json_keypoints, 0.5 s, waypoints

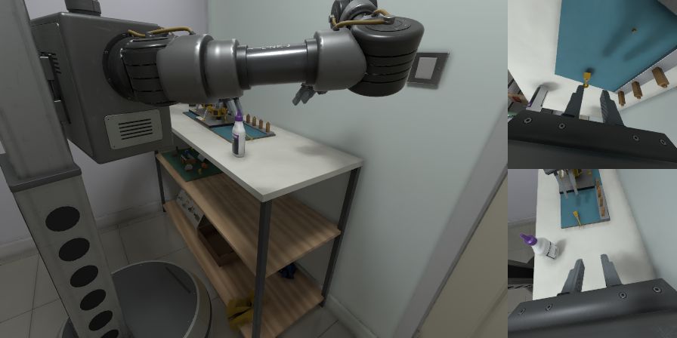R 542 -286 1020, 19 63 -76, 97 -21 6, 31. L 571 36 910, 1 -53 -85, 100 -4 4, 31. Camera -169 -702 1146, 69 58 -43, 66 -75 4
{"right": {"points": [519.6, -361.0, 1111.1, 516.9, -280.2, 1018.7, 567.1, -291.3, 1022.0]}, "left": {"points": [569.8, 99.3, 1012.3, 596.7, 34.9, 911.4, 546.1, 37.2, 909.2]}}

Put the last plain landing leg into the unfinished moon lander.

{"right": {"points": [519.8, -360.8, 1110.9, 517.1, -280.0, 1018.5, 567.3, -291.1, 1021.8]}, "left": {"points": [556.9, 75.9, 967.2, 583.7, -0.2, 874.7, 533.0, -0.1, 873.9]}}
